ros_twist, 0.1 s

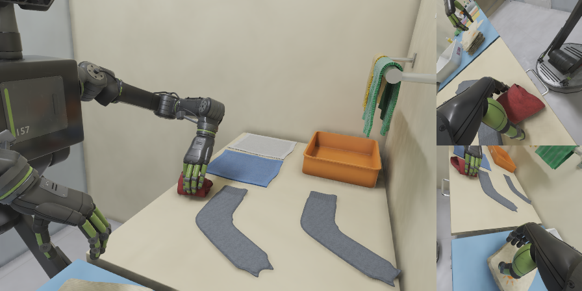R 424 -212 945, 1 0 -100, 70 71 1, 48, tips 15 15 124, 21 78 126, 4 78 125, -13 79 121, -27 81 109. L 398 274 858, 0 14 -99, -2 99 14, 95, tips 15 9 124, 21 -99 126, 4 -103 125, -12 -104 121, -27 -99 105. Base. Camera 800 -518 1293, -36 87 -34, 91 40 5

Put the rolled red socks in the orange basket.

right_twist: {linear: {x: 0.000, y: 0.000, z: 0.000}, angular: {x: 0.00, y: 0.00, z: 0.00}}
right_gripper: {position: 0.048}
right_thumb: {thumb_x: 0.000, thumb_y: 0.000, thumb_z: 0.000}
right_index: {index_x: 0.000, index_y: 0.000, index_z: 0.000}
right_middle: {middle_x: 0.000, middle_y: 0.000, middle_z: 0.000}
right_ring: {ring_x: 0.000, ring_y: 0.000, ring_z: 0.000}
right_little: {little_x: 0.000, little_y: 0.000, little_z: 0.000}
left_twist: {linear: {x: -0.001, y: 0.000, z: -0.032}, angular: {x: 0.00, y: 0.00, z: 0.00}}
left_gripper: {position: 0.096}
left_thumb: {thumb_x: 0.000, thumb_y: 0.000, thumb_z: 0.000}
left_index: {index_x: 0.000, index_y: 0.000, index_z: 0.000}
left_middle: {middle_x: 0.000, middle_y: 0.000, middle_z: 0.000}
left_ring: {ring_x: 0.000, ring_y: 0.000, ring_z: 0.000}
left_little: {little_x: 0.000, little_y: 0.000, little_z: 0.000}
cmd_vel: {linear: {x: 0.000, y: 0.000}, angular: {z: 0.00}}
